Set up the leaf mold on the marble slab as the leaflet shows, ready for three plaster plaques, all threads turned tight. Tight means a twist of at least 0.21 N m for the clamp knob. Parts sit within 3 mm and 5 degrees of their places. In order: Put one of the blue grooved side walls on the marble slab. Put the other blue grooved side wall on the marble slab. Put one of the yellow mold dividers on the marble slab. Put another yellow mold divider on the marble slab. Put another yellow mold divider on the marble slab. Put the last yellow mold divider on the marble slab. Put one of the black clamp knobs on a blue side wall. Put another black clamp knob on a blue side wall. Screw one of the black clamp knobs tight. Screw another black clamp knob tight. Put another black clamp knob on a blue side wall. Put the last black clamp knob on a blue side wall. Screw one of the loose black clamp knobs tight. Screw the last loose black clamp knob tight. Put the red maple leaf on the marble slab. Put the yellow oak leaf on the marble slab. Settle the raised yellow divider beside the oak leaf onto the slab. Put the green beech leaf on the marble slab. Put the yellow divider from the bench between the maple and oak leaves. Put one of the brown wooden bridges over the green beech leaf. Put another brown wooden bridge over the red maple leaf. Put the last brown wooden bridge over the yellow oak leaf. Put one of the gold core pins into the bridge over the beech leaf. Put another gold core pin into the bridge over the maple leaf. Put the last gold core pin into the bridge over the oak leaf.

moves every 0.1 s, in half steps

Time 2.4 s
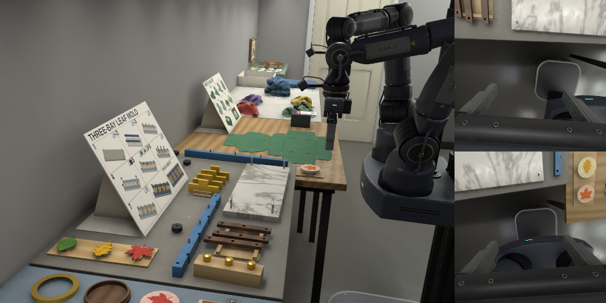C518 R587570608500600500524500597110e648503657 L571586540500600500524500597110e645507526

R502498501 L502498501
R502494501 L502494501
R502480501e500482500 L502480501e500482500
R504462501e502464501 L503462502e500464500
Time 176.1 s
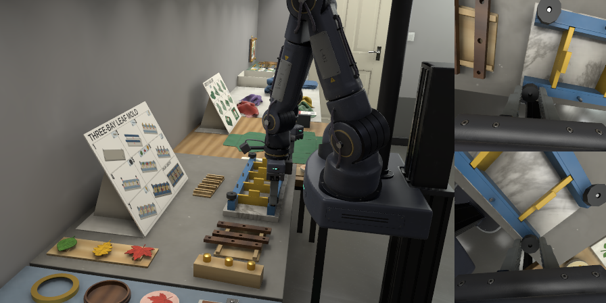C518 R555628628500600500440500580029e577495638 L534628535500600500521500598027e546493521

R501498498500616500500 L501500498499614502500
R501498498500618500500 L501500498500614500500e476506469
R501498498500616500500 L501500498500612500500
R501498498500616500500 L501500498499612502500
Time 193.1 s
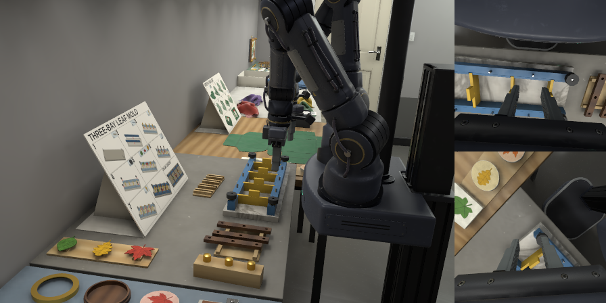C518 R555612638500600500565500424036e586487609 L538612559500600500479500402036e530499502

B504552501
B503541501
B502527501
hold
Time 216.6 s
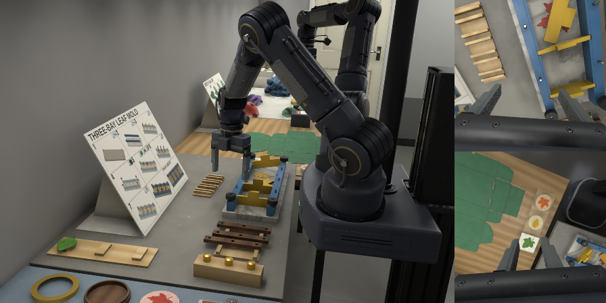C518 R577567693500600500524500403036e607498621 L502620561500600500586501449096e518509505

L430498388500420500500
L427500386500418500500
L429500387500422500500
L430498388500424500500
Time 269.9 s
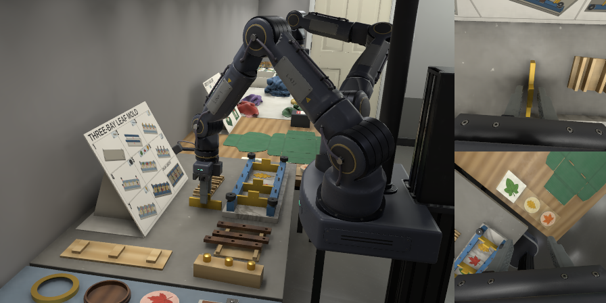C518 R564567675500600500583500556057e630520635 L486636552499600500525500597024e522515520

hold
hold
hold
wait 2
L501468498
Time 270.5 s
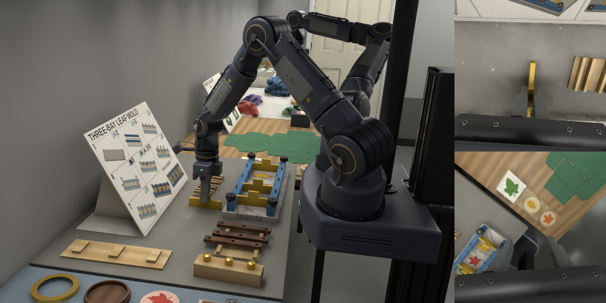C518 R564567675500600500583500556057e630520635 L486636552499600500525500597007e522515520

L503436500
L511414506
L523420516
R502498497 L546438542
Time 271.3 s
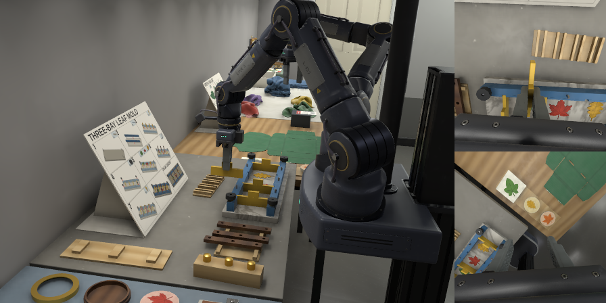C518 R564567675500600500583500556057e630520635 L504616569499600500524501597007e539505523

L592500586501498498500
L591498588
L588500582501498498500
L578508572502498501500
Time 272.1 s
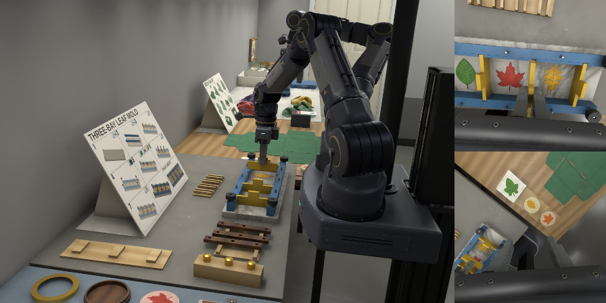C518 R564567675500600500583500556057e630521635 L532622596500600500522500598007e556513540

hold
hold
hold
hold
L501500498
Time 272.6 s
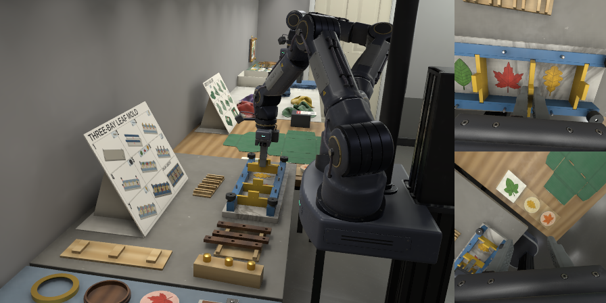C518 R564567675500600500583500556057e630521635 L532623596500600500522500598007e556514540

L501504498
L501506498
L500508497
L500508497
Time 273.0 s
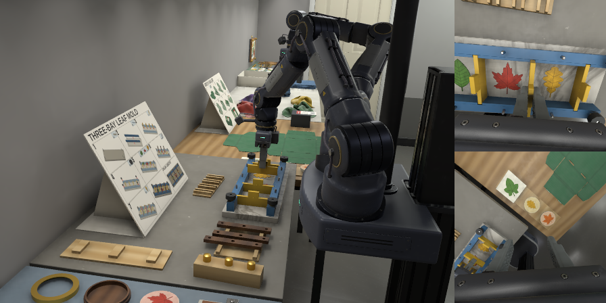C518 R564567675500600500583500556057e630521635 L532625596500600500522500598007e556514541

L501510498
L501510498
L501510498
L501508498
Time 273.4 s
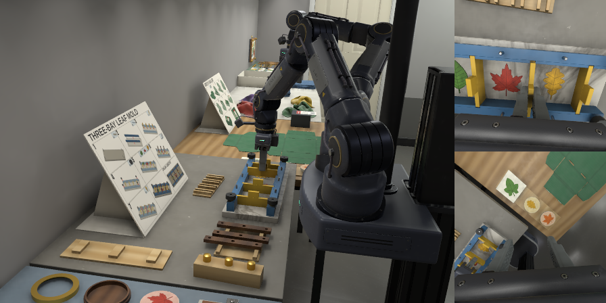C518 R564567675500600500583500556057e630521635 L532627596500600500522500598007e555516542

L502508497
L501508498
L500510497
L500510497
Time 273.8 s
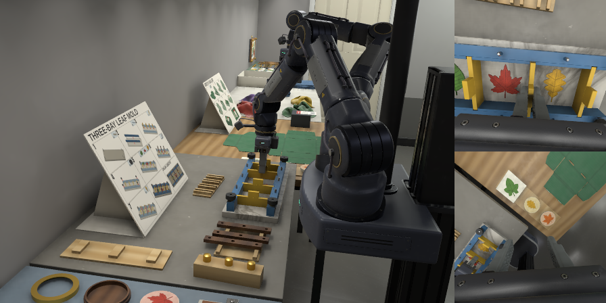C518 R564567675500600500583500556057e630521635 L532629596500600500522500598007e555517543

L502510497
L502508497
L501508498
hold
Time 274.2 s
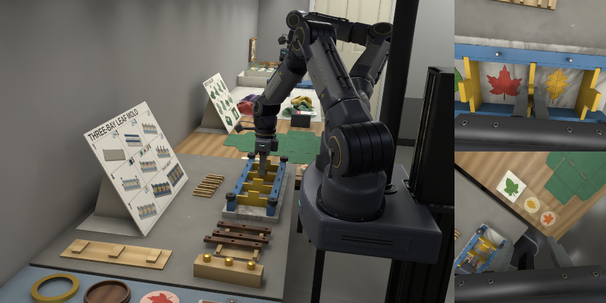C518 R564567675500600500583500556057e630521635 L532631596500600500522500598007e554518543

hold
hold
L501500498500500500510
L501498498500500500509
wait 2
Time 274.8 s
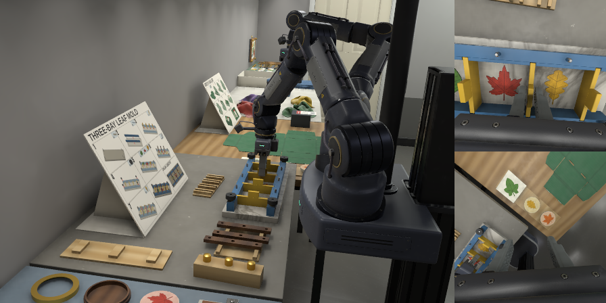C518 R564567675500600500583500556057e630521635 L532631596500600500522500598017e555518544

hold
hold
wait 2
L501468496
L499438492
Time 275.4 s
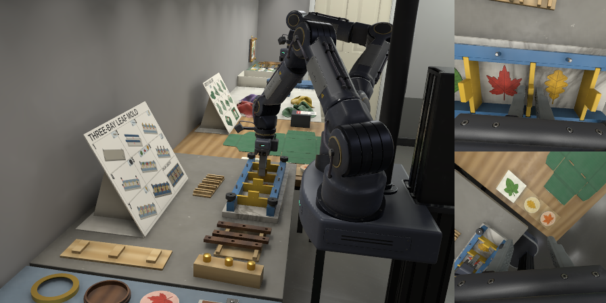C518 R564567675500600500583500556057e630521635 L532630596500600500522500598016e555517543

L495432468
L488452434
L480476403
L475490380500500500513
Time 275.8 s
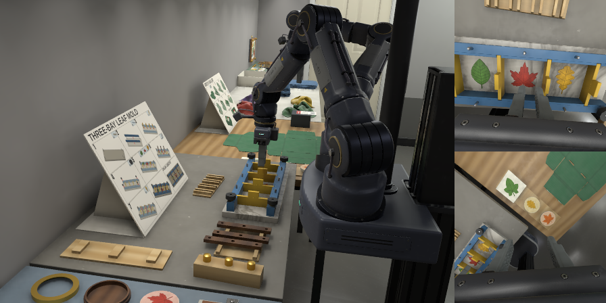C518 R564567675500600500583500556057e630521635 L529619585500600501522500598016e554507533

L474500372
L474500375
L474500372
L474500372498502499500
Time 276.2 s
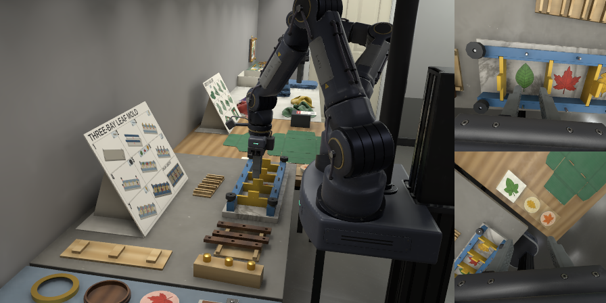C518 R564567675500600500583500556057e630521635 L524619562500600501522499598029e549498518

L475500373
L474500372
L474500372
L474502375
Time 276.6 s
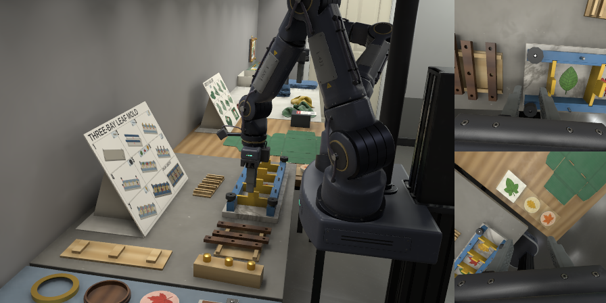C518 R564567675500600500583500556057e630521635 L517619533500600501523499597029e544493502

L479512391
L483524412
L488538444
L495544471
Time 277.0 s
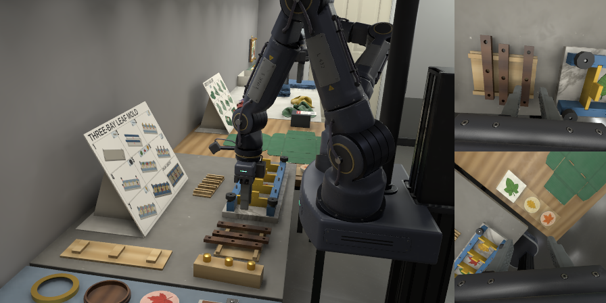C518 R564567675500600500583500556057e630521635 L513624515500600501523499597029e538494494

L499532489
hold
hold
L502498497
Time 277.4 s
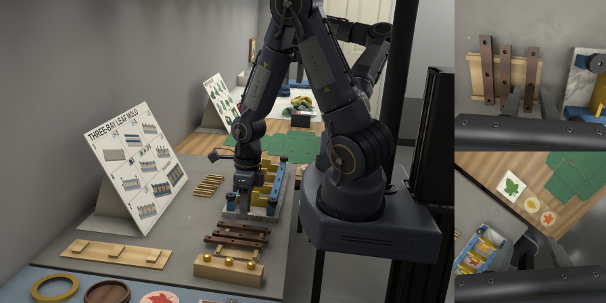C518 R564567675500600500583500556057e630521635 L513628514500600500523500597029e534496497

L502502497
L501520498
L500538500
L500546500
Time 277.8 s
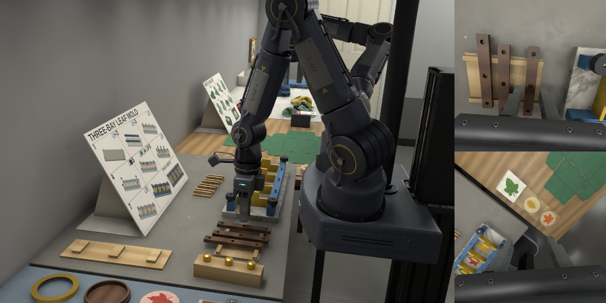C518 R564567675500600500583500556057e630521635 L513632514500600500523500597029e531499500

L501542498
L502526497
L501508498
L501500498
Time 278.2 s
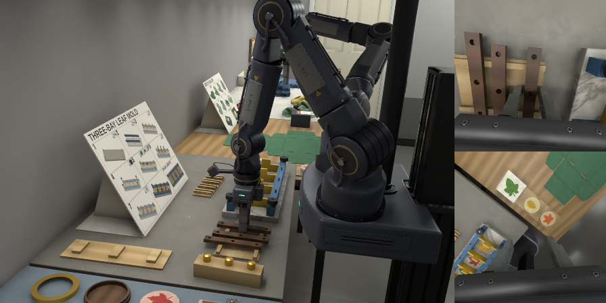C518 R564567675500600500583500556057e630521635 L513638514500600500523500597029e526503503

L501500498500502500471
hold
hold
hold
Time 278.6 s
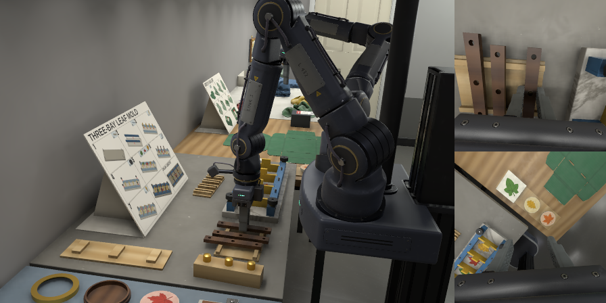C518 R564567675500600500583500556057e630521635 L513638514500600500524500597020e526503504

hold
hold
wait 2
L501466498
L502434501
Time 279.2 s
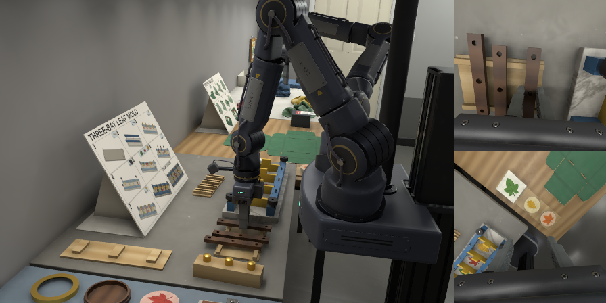C518 R564567675500600500583500556057e630521635 L513634514500600500524500597019e528502502

L507418521
L514428544
L519454579500498500500
L524478608
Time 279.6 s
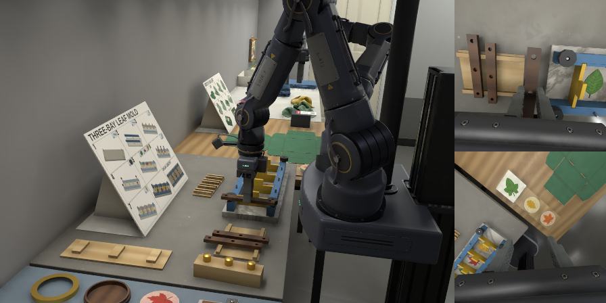C518 R564567675500600500583500556057e630521635 L516622526500600500523500597019e541493499

R500498497 L528496622500498500500
L528500622
L529502615
L524504601
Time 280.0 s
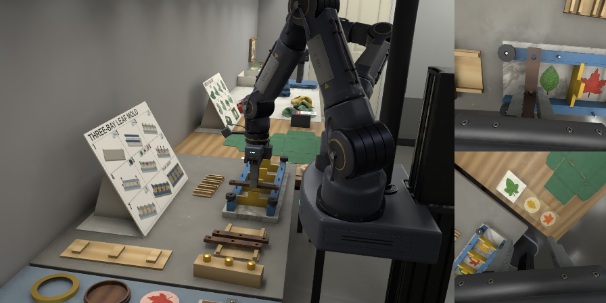C518 R564567675500600500583500556057e630521635 L521622548500600499522501597019e546497514

L518514571
L511522544502498501500
L505516519
hold
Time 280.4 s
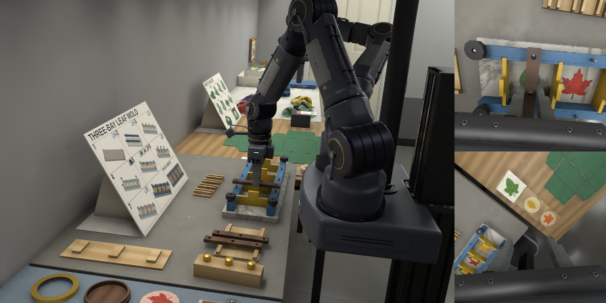C518 R564567675500600500583500556057e630521635 L524625559500600500522500598019e548501523

hold
L501500496
hold
hold
L500502497501502498500
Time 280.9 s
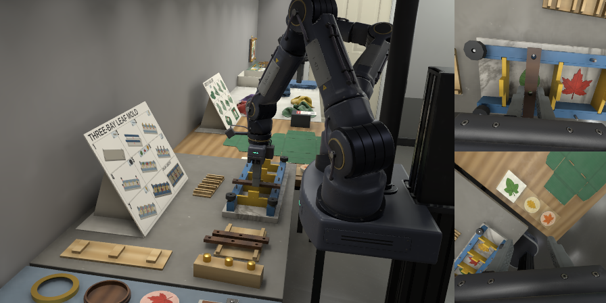C518 R564567675500600500583500556057e630521635 L524625559500600500522500598019e548501523

L500506497
L500508497500500500500
L501508498
L501508498
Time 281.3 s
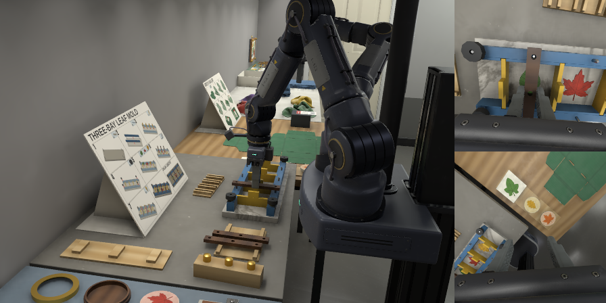C518 R564567675500600500583500556057e630521635 L524627559500600500522500598019e547502523

L502508497
L502508497
L501510498
L501508498
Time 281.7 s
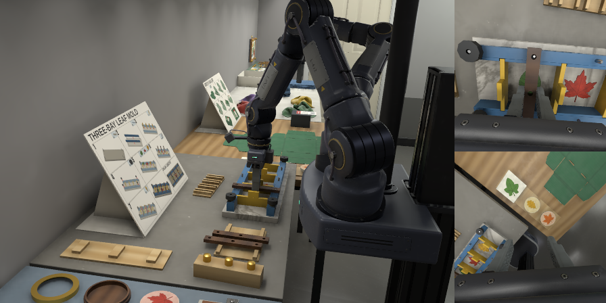C518 R564567675500600500583500556057e630521635 L524629559500600500522500598019e546503525

L501504498
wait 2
L500500497500500500510
L500500497500500500509
hold
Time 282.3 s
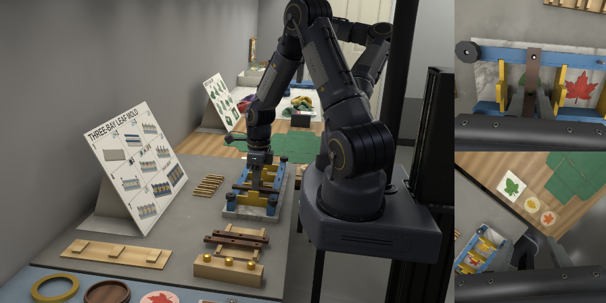C518 R564567675500600500583500556057e630521635 L524630559500600500522500598022e546504525

hold
hold
hold
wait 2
L501466498
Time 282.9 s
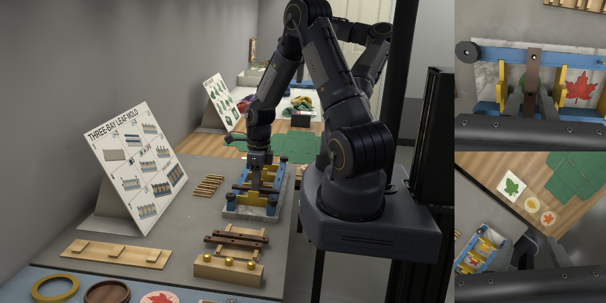C518 R564567675500600500583500556057e630521635 L524630559500600500522500598028e546504525

L501438493
L494438462
L487460423
L478484393
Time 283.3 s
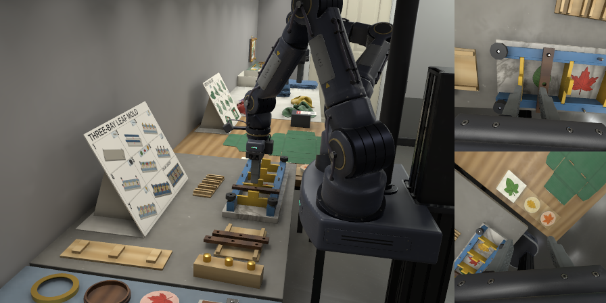C518 R564567675500600500583500556057e630521635 L522619549500600500522500598028e548497514

L473496379500502500500
L473502374
L474502375
L475502373
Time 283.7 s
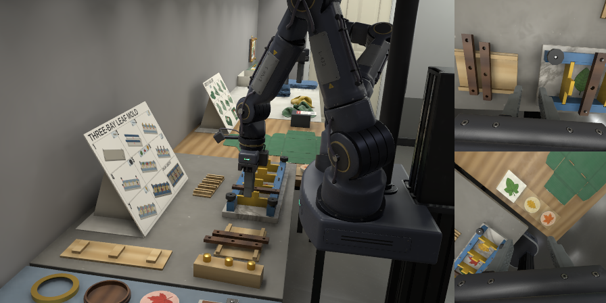C518 R564567675500600500583500556057e630521635 L516619524500600501523499597028e543492498

L476504376
L479514391499502502500
L481526411
L488538442
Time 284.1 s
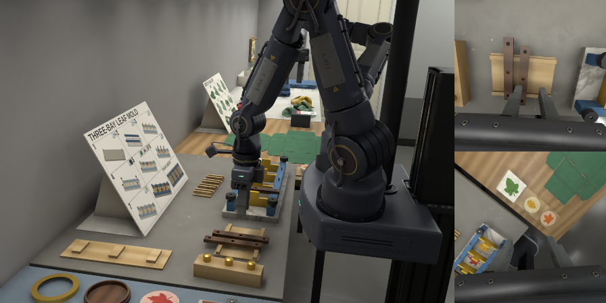C518 R564567675500600500583500556057e630521635 L511622505500600501524500597028e539492486

L494544469
L499532489
L501512496500500500500
hold
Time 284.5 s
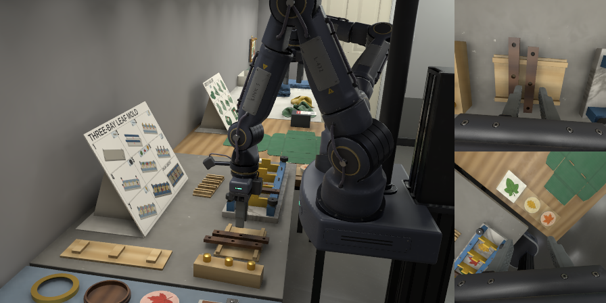C518 R564567675500600500583500556057e630521635 L510628501500600500524500597028e532495488

L501498498
hold
L501504498
L501508498
L501512498
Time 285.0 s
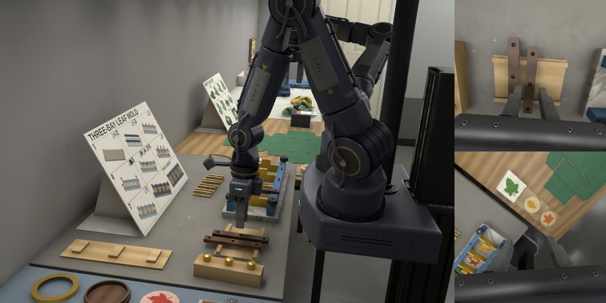C518 R564567675500600500583500556057e630521635 L510629501500600500524500597028e532496488

L501512498
L501512498
L501510498
L501512498
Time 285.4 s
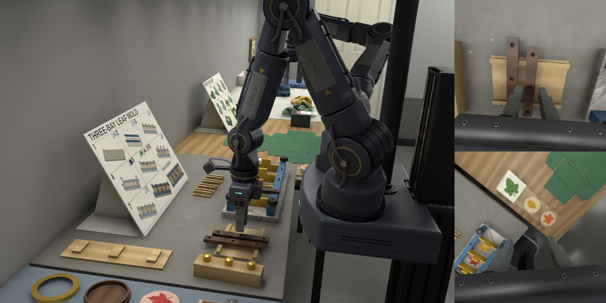C518 R564567675500600500583500556057e630521635 L511631502500600500524500597028e529498490

L501512498
L501512498
L502510497
L500510497
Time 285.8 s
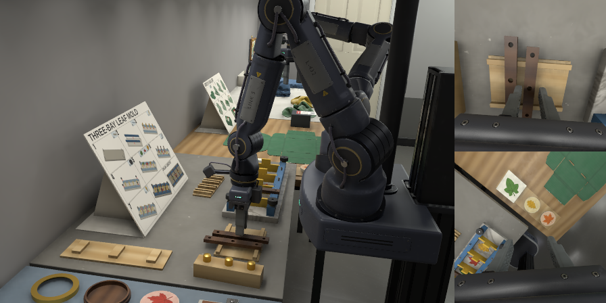C518 R564567675500600500583500556057e630521635 L511634502500600500524500597028e527499492

L500512497
L501512498
L501512498
L501510498
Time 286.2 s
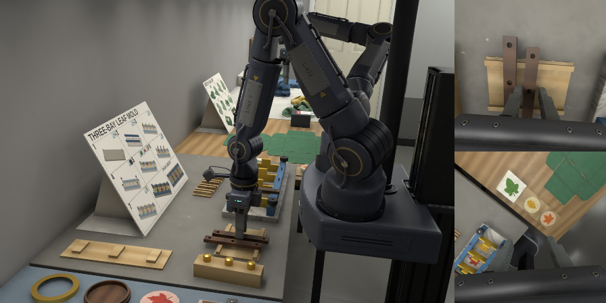C518 R564567675500600500583500556057e630521635 L510636502500600500524500597028e524501493

L501510498
L502506497
hold
hold
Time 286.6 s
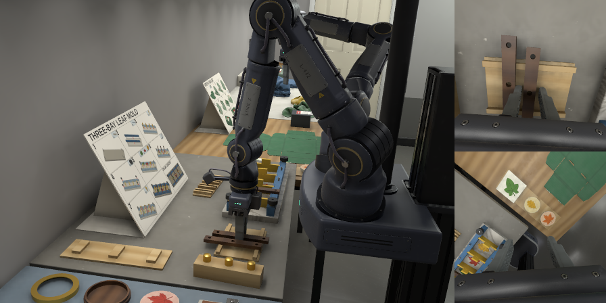C518 R564567675500600500583500556057e630521635 L511638502500600500524500597028e523502494

L501500498500500500472
hold
hold
hold
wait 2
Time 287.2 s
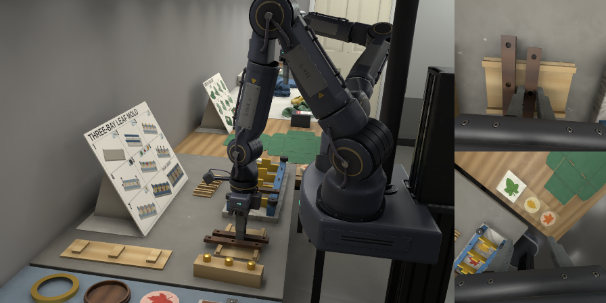C518 R564567675500600500583500556057e630521635 L511638502500600500524500597019e523502494

L501468498
L502436501
L506420518
L512428540
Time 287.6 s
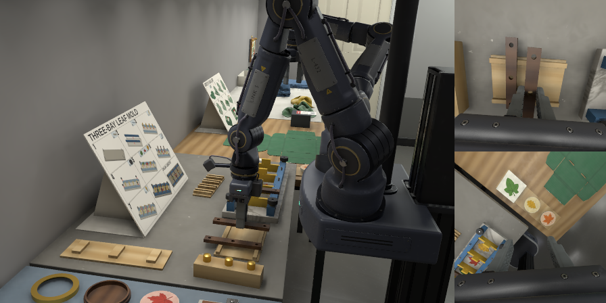C518 R564567675500600500583500556057e630521635 L511628503500600500524500597019e533495489

L516454576
L522478604
L528494619500498500500e524506583
L530498623e525512584
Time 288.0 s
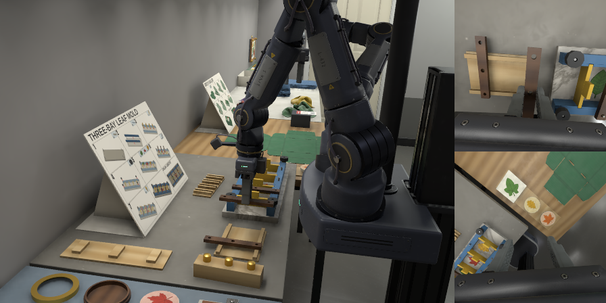C518 R564567675500600500583500556057e630521635 L515621523500600499523501597019e542493499

L530500620e523516580
L527500621e523520574
L527500621e522524571
L528500622e525528571
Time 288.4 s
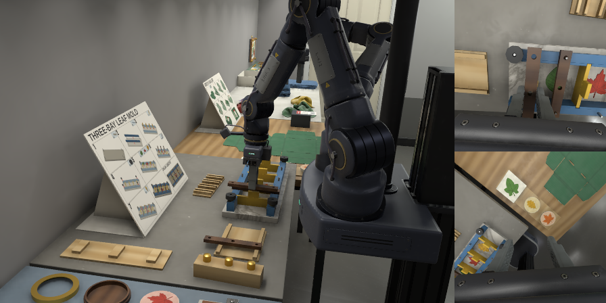C518 R564567675500600500583500556057e630520635 L520621545500600499523501597019e547497515

L528500619501498498500
L528498619
L526500612
L523504600502500501500
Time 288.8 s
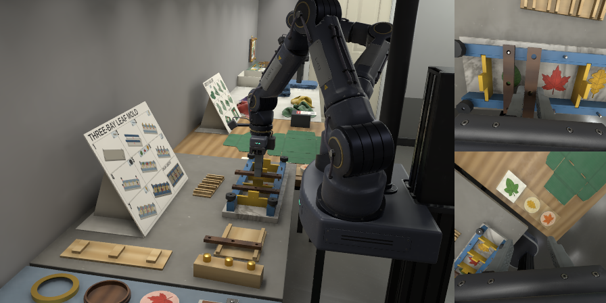C518 R564567675500600500583500556057e630520635 L527622572500600499522501598019e552504528

L516514574
L511522544
L505516517
L502506504
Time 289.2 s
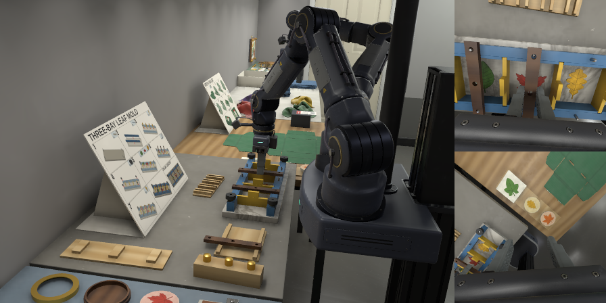C518 R564567675500600500583500556057e630520635 L529625584500600499522501598019e554509536

hold
hold
L501500498
L501502498
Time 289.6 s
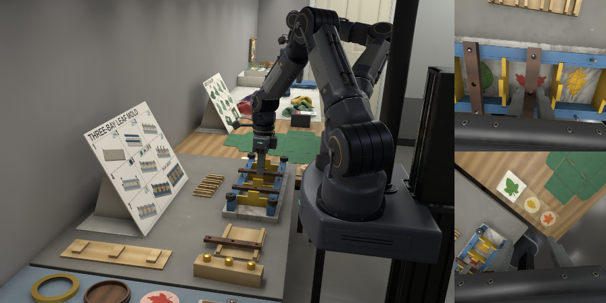C518 R564567675500600500583500556057e630520635 L529625584500600500522500598019e554509536

L501504498
L501506496
L501508496
L501508498
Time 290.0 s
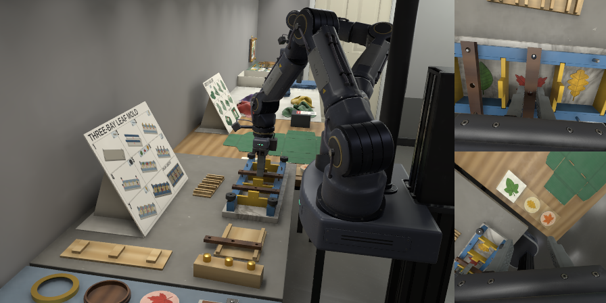C518 R564567675500600500583500556057e630520635 L529627584500600500522500598019e553510536

L501508498
L501508498
L500508497
L500508497
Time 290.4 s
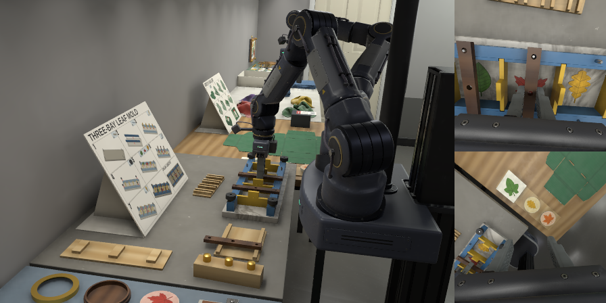C518 R564567675500600500583500556057e630520635 L529629584500600500522500598019e553511537

L501506498
hold
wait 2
L500498497500500500510
L500498497500500500509
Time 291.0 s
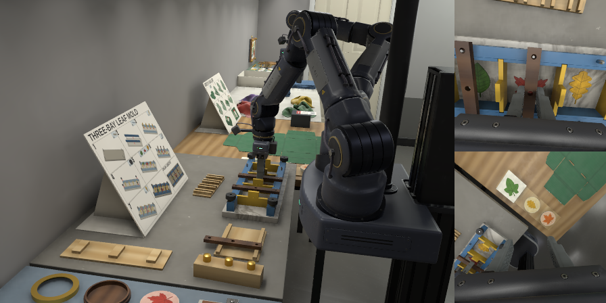C518 R564567675500600500583500556057e630520635 L529630584500600500522500598019e553512538

hold
hold
hold
hold
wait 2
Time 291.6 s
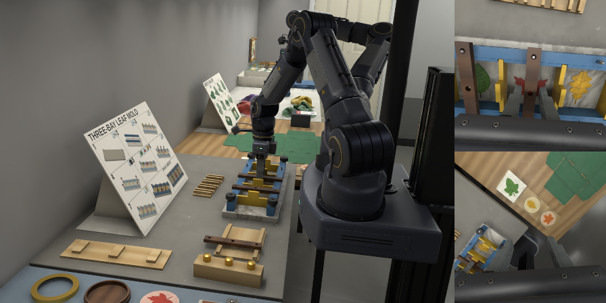C518 R564567675500600500583500556057e630520635 L529629584500600500522500598028e553512538

L502464497
L500434490
L492438455
L486466412
